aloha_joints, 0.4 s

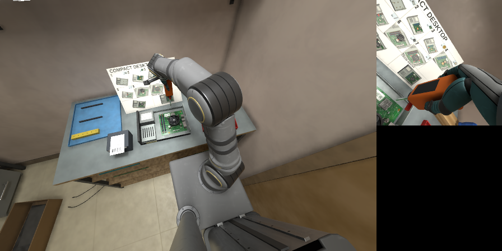R joints -28 16 -11 98 -30 39 39, 543 102 267, -3 -17 -99, 100 -9 -1, 37, tips 13 13 104, 19 62 105, 4 64 106. Torso joints 589. Base. Camera 5 141 744, 48 -14 -86, -28 -96 0
[-0.488, 0.284, -0.188, 1.710, -0.519, 0.674, 0.680, 0.46, 0.013, 0.013, 0.104, 0.019, 0.062, 0.105, 0.004, 0.064, 0.106, 0.589, 0.000, 0.000, 0.000]

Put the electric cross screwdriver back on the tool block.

[-0.257, 0.227, -0.217, 1.728, -0.363, 0.606, 0.370, 0.27, 0.014, 0.035, 0.100, 0.017, 0.047, 0.102, 0.004, 0.055, 0.104, 0.589, 0.000, 0.000, 0.000]
